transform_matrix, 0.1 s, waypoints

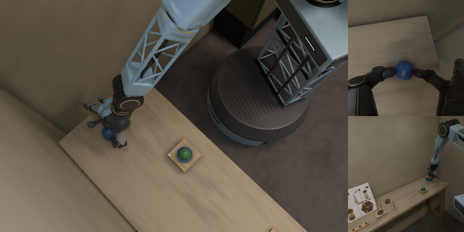R 865 87 880, 42 0 -91, 11 -99 5, 42, tips 0 -36 159, 30 120 161, 0 28 160, -30 121 161. Camera 756 431 1909, -12 -28 -95, -92 40 0
matrix: 0.901 0.109 0.420 0.865 0.118 -0.993 0.005 0.087 0.417 0.045 -0.908 0.880; gripper: 0.042; thumb: 0.000 -0.036 0.159; index: 0.030 0.120 0.161; middle: 0.000 0.028 0.160; ring: -0.030 0.121 0.161

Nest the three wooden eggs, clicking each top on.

matrix: 0.901 0.109 0.420 0.865 0.118 -0.993 0.003 0.087 0.417 0.047 -0.908 0.890; gripper: 0.026; thumb: 0.000 -0.033 0.158; index: 0.030 0.108 0.170; middle: 0.000 0.022 0.158; ring: -0.030 0.110 0.169
